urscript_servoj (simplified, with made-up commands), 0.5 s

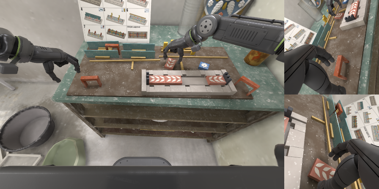R joints 101 44 -108 87 112 -46 -22, 586 -145 802, -1 0 -100, 55 84 0, 55, tips 12 5 104, 20 73 105, 5 73 105, -9 34 55, -18 33 50. L joints 136 84 -123 128 103 -60 -2, 412 260 880, 0 0 -100, -71 70 0, 56, tips 13 -5 105, 20 -73 105, 5 -73 105, -8 -34 56, -18 -33 50. Torso joints 526. Base. Head 0 56. Camera 124 1 1184, 56 0 -83, 0 -100 0
right: servoj([1.7644, 0.7648, -1.8793, 1.5213, 1.9516, -0.7948, -0.3783])
right: rq_move(80)
right: set_thumb([0.012, 0.005, 0.104])
right: set_index([0.020, 0.073, 0.105])
right: set_middle([0.005, 0.073, 0.105])
right: set_ring([-0.009, 0.034, 0.055])
right: set_little([-0.018, 0.033, 0.050])
left: servoj([2.3733, 1.4683, -2.1506, 2.2283, 1.7892, -1.0528, -0.0371])
left: rq_move(79)
left: set_thumb([0.013, -0.005, 0.105])
left: set_index([0.020, -0.073, 0.105])
left: set_middle([0.005, -0.073, 0.105])
left: set_ring([-0.008, -0.034, 0.056])
left: set_little([-0.018, -0.033, 0.050])
set_torso([0.526])
set_base([0.000, 0.000, 0.0000])
set_head([0.0002, 0.9783])

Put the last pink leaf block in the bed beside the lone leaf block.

right: servoj([1.6706, 0.7103, -1.7936, 1.3636, 2.0585, -0.8826, -0.6606])
right: rq_move(79)
right: set_ring([-0.009, 0.034, 0.054])
left: set_index([0.020, -0.074, 0.105])
left: set_little([-0.017, -0.033, 0.049])
